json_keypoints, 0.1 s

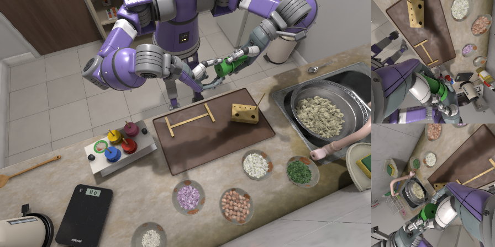R 466 -30 399, -17 99 0, 34 6 -94, 42, tips 17 17 124, 24 74 125, 5 74 125, -10 40 59. L 459 3 400, 14 -99 -6, 14 -4 99, 32, tips 16 -23 124, 25 -70 125, 7 -70 125, -10 -43 56. Base. Camera 814 -256 855, -42 13 -90, 34 94 -2
{"right": {"points": [486.3, -148.5, 398.6, 455.5, -32.1, 427.5, 476.3, -28.5, 369.7], "thumb": [17.2, 17.3, 124.4], "index": [24.3, 73.7, 125.3], "middle": [5.4, 74.1, 124.9], "ring": [-9.7, 40.2, 58.7]}, "left": {"points": [442.0, 121.6, 406.4, 462.5, 2.0, 425.2, 455.4, 4.0, 373.9], "thumb": [15.5, -23.0, 123.8], "index": [24.7, -69.7, 125.1], "middle": [6.9, -69.9, 125.0], "ring": [-9.8, -42.7, 55.7]}, "base": [0.0, 0.0, 0.000]}

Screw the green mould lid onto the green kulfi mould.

{"right": {"points": [485.7, -147.5, 398.4, 458.3, -30.3, 420.4, 472.1, -28.2, 375.4], "thumb": [19.4, 60.2, 108.4], "index": [21.4, 50.3, 118.7], "middle": [5.3, 53.9, 117.1], "ring": [-9.7, 40.7, 57.6]}, "left": {"points": [441.6, 121.5, 406.9, 460.1, 2.0, 418.0, 458.2, 4.0, 381.4], "thumb": [20.7, -62.1, 107.6], "index": [20.8, -46.2, 117.0], "middle": [5.1, -49.1, 116.1], "ring": [-9.8, -41.9, 56.5]}, "base": [0.1, -0.3, 0.000]}
